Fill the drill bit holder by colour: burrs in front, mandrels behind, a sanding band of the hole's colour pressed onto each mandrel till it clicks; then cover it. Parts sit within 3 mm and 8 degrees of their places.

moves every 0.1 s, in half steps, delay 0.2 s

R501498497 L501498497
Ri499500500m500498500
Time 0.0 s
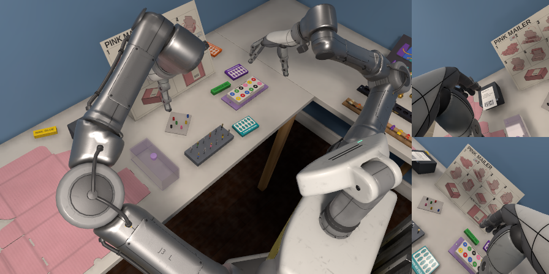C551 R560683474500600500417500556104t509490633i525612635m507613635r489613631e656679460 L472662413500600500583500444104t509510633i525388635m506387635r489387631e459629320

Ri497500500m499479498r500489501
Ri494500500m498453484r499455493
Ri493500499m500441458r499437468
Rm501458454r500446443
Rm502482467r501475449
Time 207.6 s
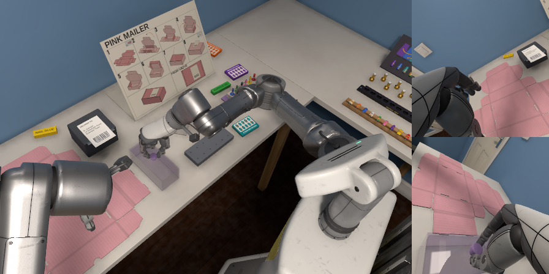C551 R471726411494600499402494481006t516535634i517567635m507547577r489544569e565706468 L440662333500600500583500444104t509510633i525388635m506387635r489387631e458642237

Rt501514496m500500497r500500497
Rt501514496m500500497r500500497
Rt501514496m500500497r500501497
Rt501514496m500500497r500501497
R503498501t501514496i502486496m500500497r500501497
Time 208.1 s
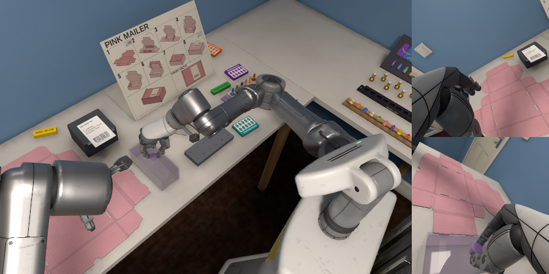C551 R471726411494600499402494481006t516536634i517567635m507548573r489544565e565706468 L440662333500600500583500444104t509510633i525388635m506387635r489387631e458642237

Rt501514496m500500497
Rt501514496m500501497r500501498
Rt501514495
Rt501515495r500502499
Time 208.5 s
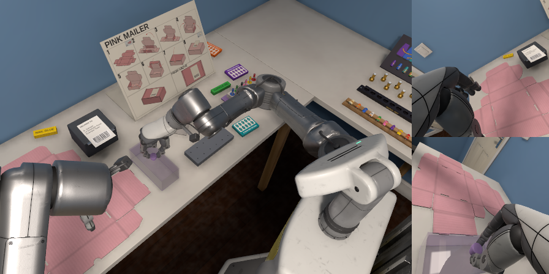C551 R471726411494600499402494481006t516536634i516567635m507548569r489545561e565706468 L440662333500600500583500444104t509510633i525388635m506387635r489387631e458642237

Rt501515495
R503488501t500514496
R503470503500504500500t500514496
R512450512500512500500t500514496
R528438529500522500500t500515495
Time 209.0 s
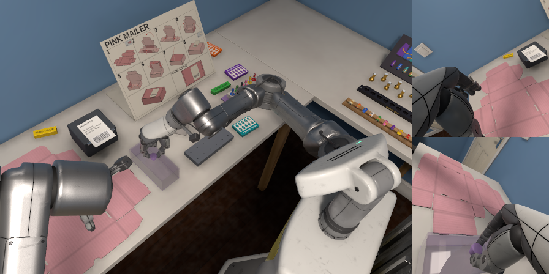C551 R471725411494600499402494481006t516536634i516567635m507549568r489547560e565705468 L440662333500600500583500444104t509510633i525388635m506387635r489387631e458642237

R546438549500530500500t500515495
R561446567500536500500t500515495
R569454576500538500500t500514495
R573460581500540500500t500514495
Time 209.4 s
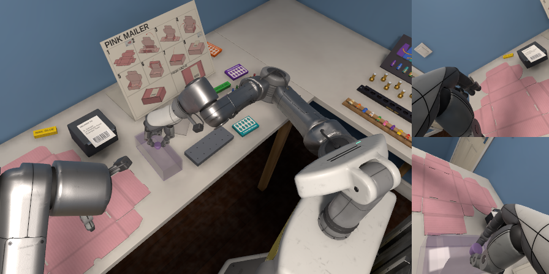C551 R476715416494600500400494494006t516536634i516567635m507549568r489547560e568699471 L440662333500600500583500444104t509510633i525388635m506387635r489387631e458642237

R574466583502540499500t500514495
R574470583501540497500t500514496
R574476583501538497500t500514496
R575480585499538498500t500514496e594466509
